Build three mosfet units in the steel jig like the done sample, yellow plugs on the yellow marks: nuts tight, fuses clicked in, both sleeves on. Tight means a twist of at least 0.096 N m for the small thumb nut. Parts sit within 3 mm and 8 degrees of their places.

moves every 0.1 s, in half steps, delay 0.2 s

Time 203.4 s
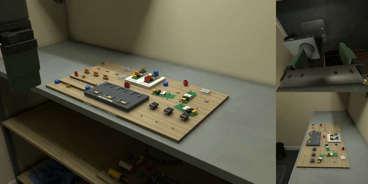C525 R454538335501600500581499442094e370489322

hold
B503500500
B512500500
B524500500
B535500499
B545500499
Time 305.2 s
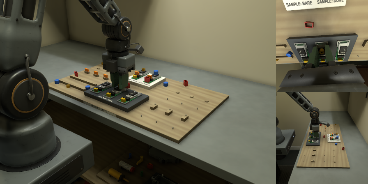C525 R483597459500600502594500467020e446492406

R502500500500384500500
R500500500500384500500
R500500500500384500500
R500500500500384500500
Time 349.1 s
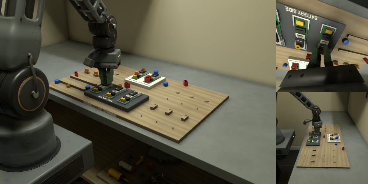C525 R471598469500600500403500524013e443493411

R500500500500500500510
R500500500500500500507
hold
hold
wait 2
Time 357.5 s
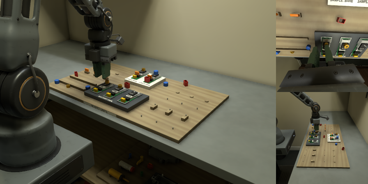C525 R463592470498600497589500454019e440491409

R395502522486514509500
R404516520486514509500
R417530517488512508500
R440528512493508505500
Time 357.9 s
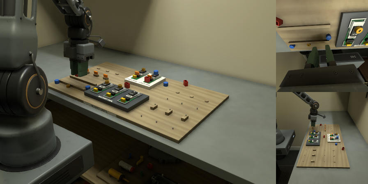C525 R441594475491599487584501446022e435493414

R464518506495504503500
R485510503497502503500
hold
R500500500
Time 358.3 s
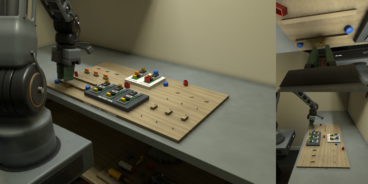C525 R431598476488598483582500442022e433495420

hold
hold
R498516498
R497530493
R497528495
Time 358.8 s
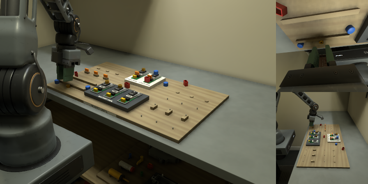C525 R431598476488598483582501442022e433495420

R498518498
R498510498
R498506498
hold
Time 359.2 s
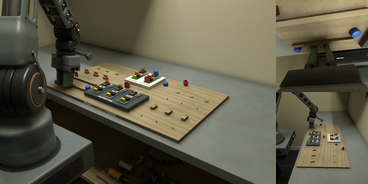C525 R431604476488598483582500442022e433497423

hold
R500500500500500500478
hold
hold
hold
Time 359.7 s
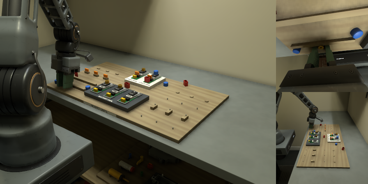C525 R431604475488598483582501442022e433497423

hold
hold
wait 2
R500478500
R502456498
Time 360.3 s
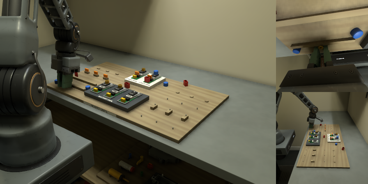C525 R431604475488598483582500442013e433497423

R516442493502494500500
R534442485502486500500
R566464469500472498500
R593488457500460498500
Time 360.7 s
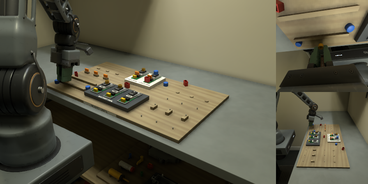C525 R433595474488598484584501445013e434493415

R607500452502456498500
R611502449502456498500
R612500447500456498500
R613500449498454498500
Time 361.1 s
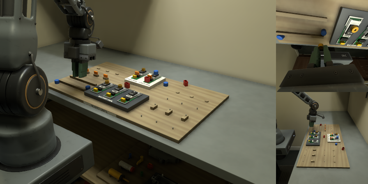C525 R454592465494598483596501472013e438491408

R613500449497454497500
R611502449497456497500
R602502453498460498500
R587500459498466498500
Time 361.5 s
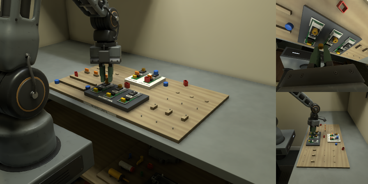C525 R479591454501598481600500506013e444491406

R561500472497474497500
R538502484498484500500
R518508494498492500500
R506512499
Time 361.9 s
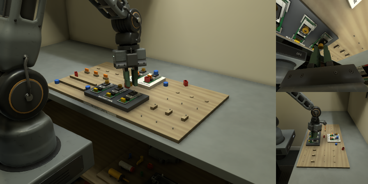C525 R495591446506598480596499528013e448492405

R500508502
hold
R500500500
hold
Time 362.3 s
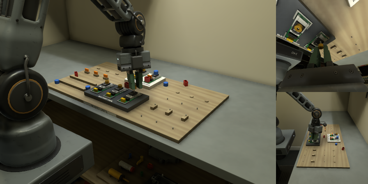C525 R497593446507598480595499530013e449492406

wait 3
R500504500
R500510500502500500500
R500510500
R500508498
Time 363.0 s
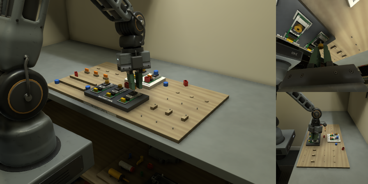C525 R497594446507598480595499530013e450492406

R500506500
R500506500
hold
hold
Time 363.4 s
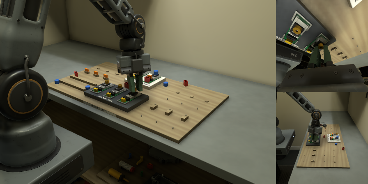C525 R497595446507598480595499530013e450493407

R500502500500500500510
R500502500500500500507
hold
hold
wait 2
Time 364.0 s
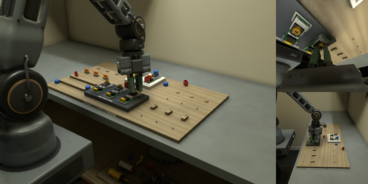C525 R497596446507598481595499530016e450493407

R500500502504500501500
R495504515523500507500
R491506525540496513500
R496504518528470510500
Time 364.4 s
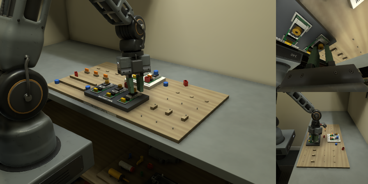C525 R497596446506599484595499530019e450492406

R501500506509442504500
R500500502502414502500
R500500500500394500500
R500500500500386500500
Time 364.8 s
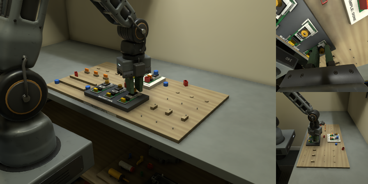C525 R496597449500600501581499558019e450492404

R500500502500386500500
R502500502500386500500
R500500500500388498500
R500500500500406500500
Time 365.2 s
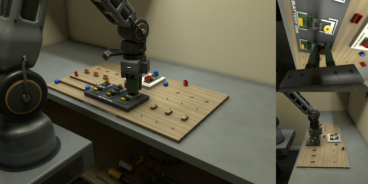C525 R496597450500600501509499600019e450492404

R500500500500430500481
R500500500500460500500
hold
hold
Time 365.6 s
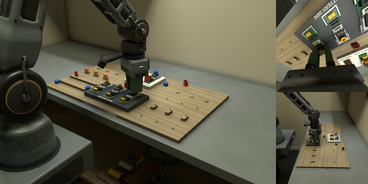C525 R496597450500600501448500585019e450492404

hold
hold
R500500500500506500500
R500502500500530500500
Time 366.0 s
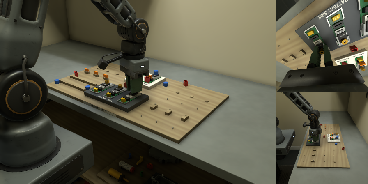C525 R496597450500600501446500584013e450492404

R500502500500558500500
R500502500500586500500
R500502500500608500500
R500502500500616500500
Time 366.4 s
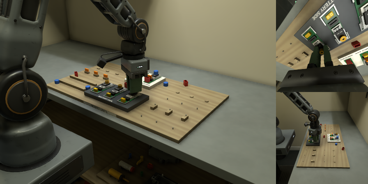C525 R496597450500600501475499597013e450492404

R500502500500616500500
R500502500500616500500
R500502500500618500500
R500502500500618500500
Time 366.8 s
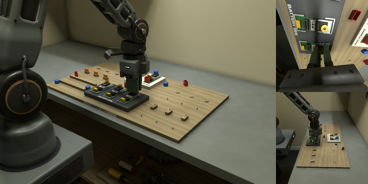C525 R496597450500600501558499581013e450492404

R500502500500616500500
R500502500502616500500
R500502500502618500500
R500502500500618500500
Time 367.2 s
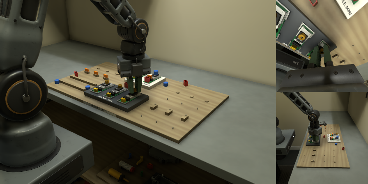C525 R496597449500600501599499517013e450492404

R500502500500616500500
R500502500500616500500
R500502500500616500500
R500502502500616500500
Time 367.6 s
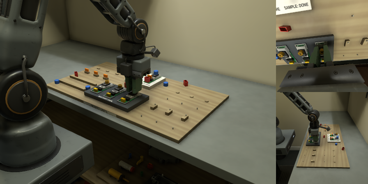C525 R496597450501600501567500426013e450492404

R500502502500616500500
R500502500502616500500
R500502500502616500500
R502502500500616500500
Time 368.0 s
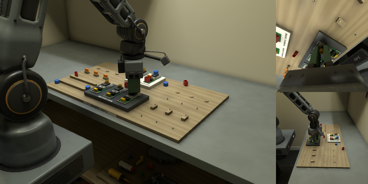C525 R496597450501600501485501401013e450492404

R502502502500616500500
R502502500500616500500
R502502500500616500500
R502502500500616500500
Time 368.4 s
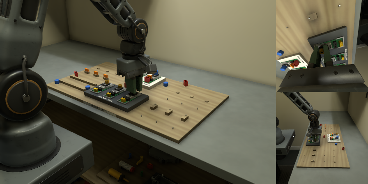C525 R496597450501600500414501450013e450492404

R502502500500614498500
R502502500500594498500
R502502500500570500500
R502502500500540500500
